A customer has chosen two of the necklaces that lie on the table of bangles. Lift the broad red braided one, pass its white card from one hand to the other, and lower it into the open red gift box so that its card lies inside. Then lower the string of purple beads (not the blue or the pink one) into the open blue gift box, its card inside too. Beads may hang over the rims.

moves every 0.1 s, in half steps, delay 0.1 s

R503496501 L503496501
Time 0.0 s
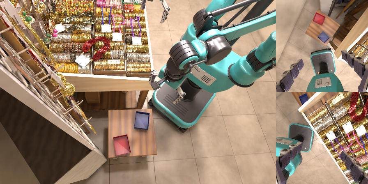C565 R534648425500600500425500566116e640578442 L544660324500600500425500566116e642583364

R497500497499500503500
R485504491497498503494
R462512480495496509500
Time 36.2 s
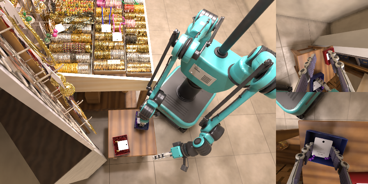C565 R536777326501600509488509401054e566637367 L553741264437576486425435484041e632618320

hold
R500498500500500500510
hold
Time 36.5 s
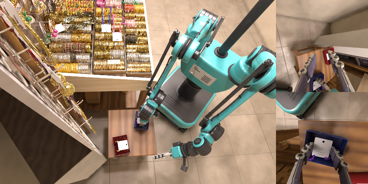C565 R536777326501600509488509401054e566637367 L553741264437576486425435484041e632618320

hold
hold
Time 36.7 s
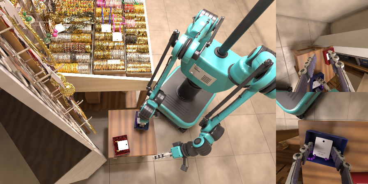C565 R536777326501600509488509401065e566637367 L553741264437576486425435484041e632618320

R501494502
R501486502
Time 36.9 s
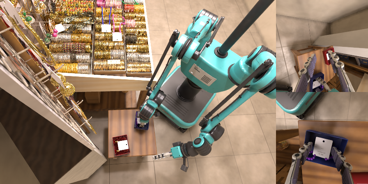C565 R536777326501600509488509401064e566638367 L553741264437576486425435484041e632618320

R501474502
R500454500
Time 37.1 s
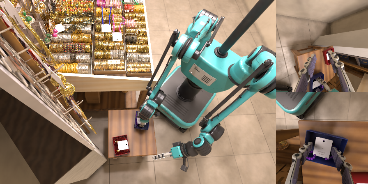C565 R536777326501600509488509401065e566637367 L553741264437576486425435484041e632618320

R500432500500500500504
R500406500
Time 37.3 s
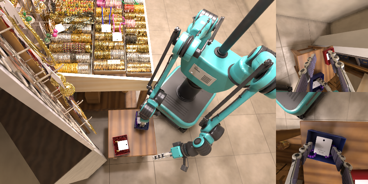C565 R536773326501600509488509401065e567635368 L553741264437576487425435484041e632618320

R501386502500500500509
R501372502
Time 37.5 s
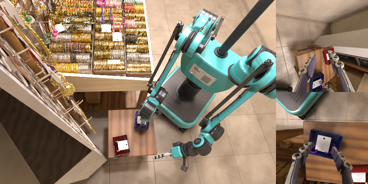C565 R536766326501600509488509401065e568629369 L553741264437576487425435484041e632618320

R502370504498500501511
R501390502
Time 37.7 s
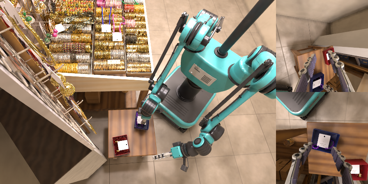C565 R536755326501600509488509401066e570621373 L553741264437576487425435484041e632618320

R501418502
R501452502
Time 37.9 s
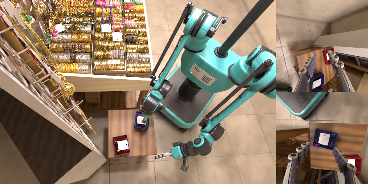C565 R536746326501600508488508401076e572613376 L553741264437576486425435484041e632618320

hold
hold
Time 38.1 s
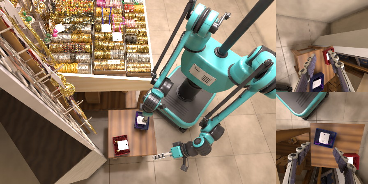C565 R536743326501600508488508401075e574610378 L553741264437576487425435484041e632618320

hold
hold
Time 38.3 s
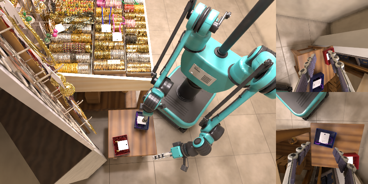C565 R536742326501600508488508401075e574609379 L553741264437576487425435484041e632618320

hold
hold
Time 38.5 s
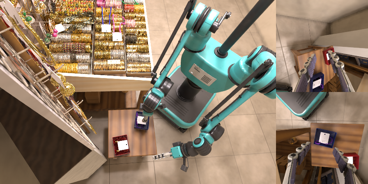C565 R536742326501600508488508401075e574609379 L553741264437576486425435484041e632618320

hold
hold
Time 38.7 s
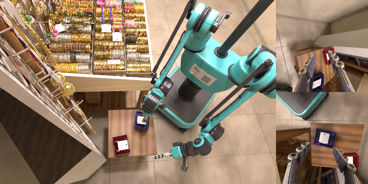C565 R536742326501600508488508401075e574609379 L553741264437576486425435484041e632618320

hold
hold
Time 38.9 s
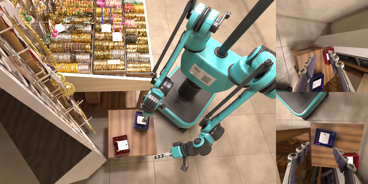C565 R536742326501600508488508401075e574609379 L553741264437576486425435484041e632618320

done
